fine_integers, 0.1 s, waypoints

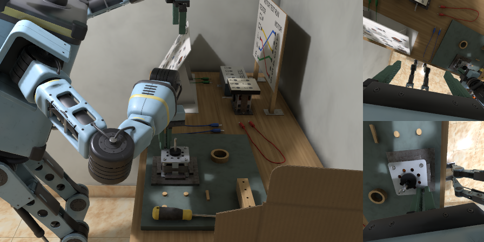R 391 -256 98, 1 1 -100, -100 2 -1, 7. L 482 46 376, 0 0 -100, 0 -100 0, 110. Base. Camera 233 -1248 734, 18 86 -48, 98 -19 3
39069,-25575,9804,-21933,22268,-27,747,48185,4599,37605,31405,3,35,11000,0,0,0

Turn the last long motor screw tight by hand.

38955,-25549,9854,-23276,20878,44,1547,48201,4564,37583,31414,11,-6,11000,6,5,2
